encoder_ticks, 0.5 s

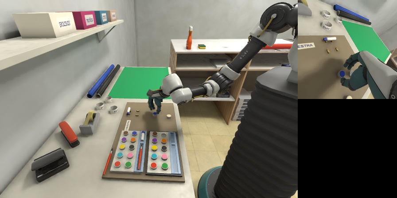R joints 11 21 89 -17 -100 87, 402 -470 901, 0 0 -100, -8 -100 0, 32, tips 15 24 124, 24 70 126, 7 71 126, -10 40 65, -22 40 59. Torso joints 441. Base. Camera 820 43 1374, -51 -69 -52, -80 60 -1
2175,2286,3058,1856,905,3043,32,15,24,124,24,70,126,7,71,126,-10,40,65,-22,40,59,441,0,0,2048

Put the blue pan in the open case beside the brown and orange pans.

2176,2285,3052,1854,909,3044,32,15,24,124,24,71,126,7,71,126,-10,40,66,-21,39,60,441,0,0,2048
